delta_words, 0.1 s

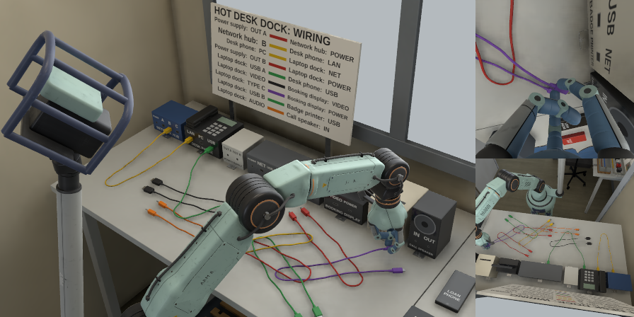R 310 1122 1154, 6 100 1, 100 -6 6, 21, tips 0 29 102, 12 6 148, -11 7 148. Base. Camera 1179, -4 58 81, 100 7 0

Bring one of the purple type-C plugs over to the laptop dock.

R left 12 up 48 near 7 tipright 2 close 15t500500499i481499491m519498491 B500500500
